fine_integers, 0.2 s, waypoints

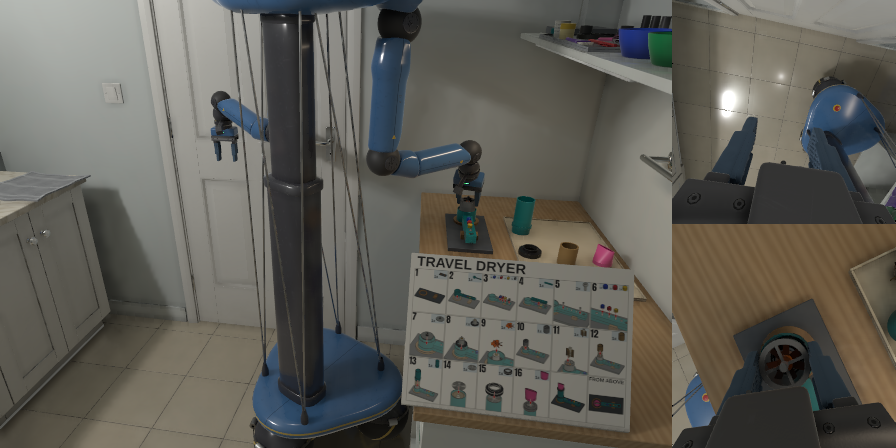R 433 -309 918, 42 11 -90, 26 -97 0, 50. L 80 565 989, 0 0 -100, 50 -87 0, 56. Base. Camera -1067 -945 1547, 70 58 -42, 64 -77 0
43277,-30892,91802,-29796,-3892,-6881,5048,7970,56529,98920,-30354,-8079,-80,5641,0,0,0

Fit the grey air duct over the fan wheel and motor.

43285,-30890,91629,-29781,-3884,-6877,4052,8053,56466,98953,-30347,-8077,-70,5641,-9,-9,1
